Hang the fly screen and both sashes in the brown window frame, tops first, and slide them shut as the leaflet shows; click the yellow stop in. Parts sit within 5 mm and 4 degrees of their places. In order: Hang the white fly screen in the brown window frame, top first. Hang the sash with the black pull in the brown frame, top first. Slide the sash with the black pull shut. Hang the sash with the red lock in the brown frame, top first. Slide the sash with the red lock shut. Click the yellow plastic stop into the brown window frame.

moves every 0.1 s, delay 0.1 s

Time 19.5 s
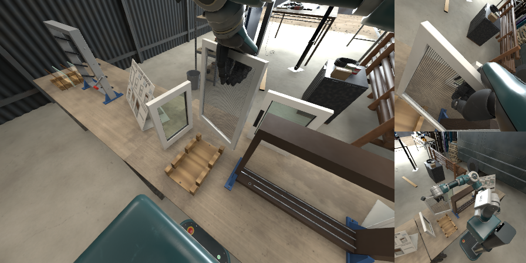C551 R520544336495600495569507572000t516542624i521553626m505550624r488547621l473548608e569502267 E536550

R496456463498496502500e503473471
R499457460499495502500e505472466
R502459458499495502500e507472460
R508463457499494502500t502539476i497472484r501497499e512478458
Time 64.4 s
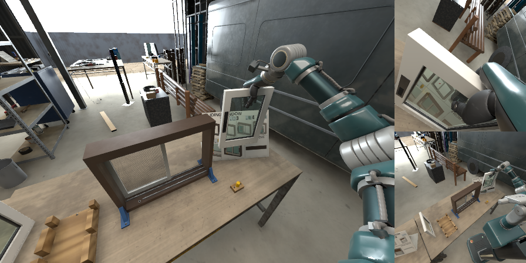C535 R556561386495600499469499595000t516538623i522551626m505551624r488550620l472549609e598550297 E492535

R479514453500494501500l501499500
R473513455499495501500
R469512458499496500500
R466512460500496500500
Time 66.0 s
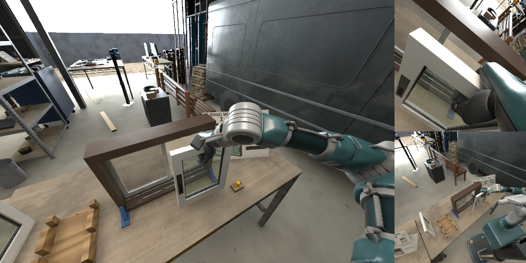C535 R502586328495600500450497586000t515538623i522551626m504551624r488550620l473548609e596558301 E492535

R455514475501497499500i496472484m501493496e462500529
R455514476
R457514478500498499500
R462512481500498499500
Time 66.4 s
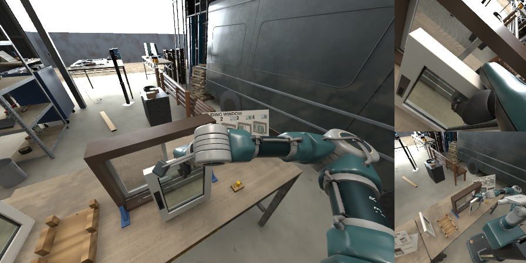C535 R484593318496600501447497585000t515538623i522551626m504551624r488550620l472548609e578558312 E492535

R477507488
R491501494
hold
hold
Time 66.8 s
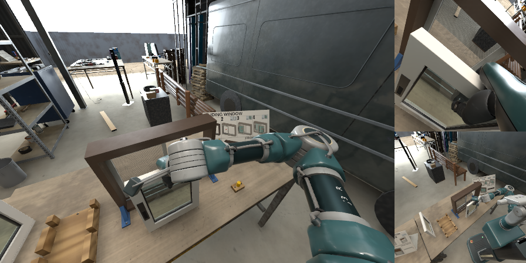C535 R477596314497600501446497584000t515538623i522551626m504551624r488550621l472548609e572559315 E492535

hold
hold
hold
R498497500
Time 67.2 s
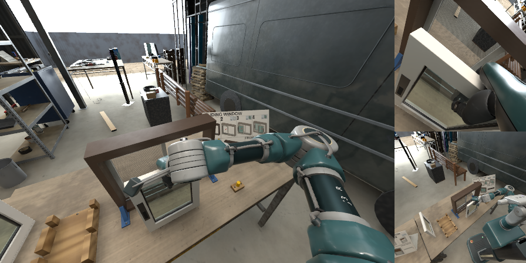C535 R477596315497600501446497584000t515538623i522551626m504551624r488550621l472548609e572559315 E492535

hold
hold
hold
R500500498501500501500
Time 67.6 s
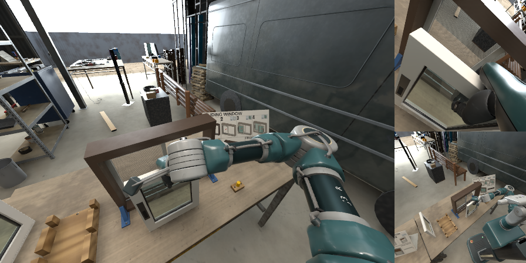C535 R476596315497600501445497584000t515538623i522551626m504551624r488550621l472548609e572559315 E492535

R500503498502500501500
R501505497
R500504498
R499503498
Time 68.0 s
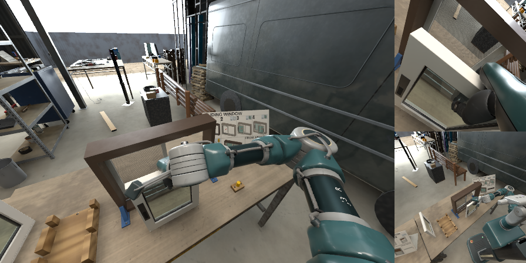C535 R477598315496600503445495584000t515538623i522551626m504551624r488550620l472548609e572561315 E492535

R499502499i496472484r500499500l500499500
hold
hold
R500498499500500500500
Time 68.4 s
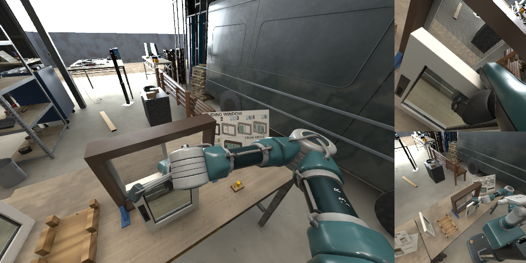C535 R476599315495600503445495584000t515538623i522551626m504551624r488550621l472548609e572562315 E492535

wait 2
R499501499t500519492i498485493m501496498l500499500
Rt500499500i500499500m500499500r500501500l500501500
Ri500501500m500501500
Rt500499500i500502500m499502500r500502500l500502500
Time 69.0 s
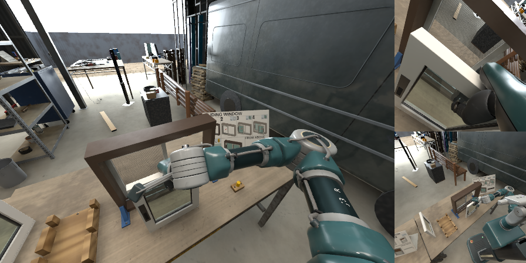C535 R477599315495600503445495584000t515537624i522551626m504551624r488550621l472548609e573562315 E492535

Rt500499500i500502500m500503500r500503500l500503500
Rt500499499i500507501m500503500r500504500l500503500
Rt500493500i500515500m500509501r500509500l499512500
Rt500486500i500518497m500515501r500514501l499520500
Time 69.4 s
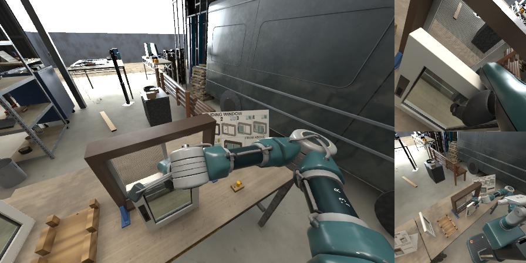C535 R476600315495600503445495584003t516534624i521552626m504554624r488553621l472551609e573562315 E492535

Rt500483501i500521498m500518501r500518501l499519500
Rt500483500i500519499m500519500r500519501l500519500
Rt500485500i500516501m500517500l501515500
Rt500491500r500513500
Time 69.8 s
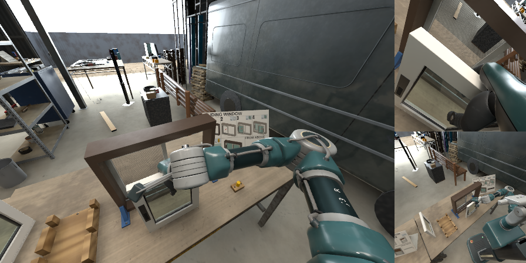C535 R477600315495600502445495584041t515518624i521575625m504573625r488572622l471573609e573562315 E492535

Rt500496500l502505500
Rl501505500
hold
hold
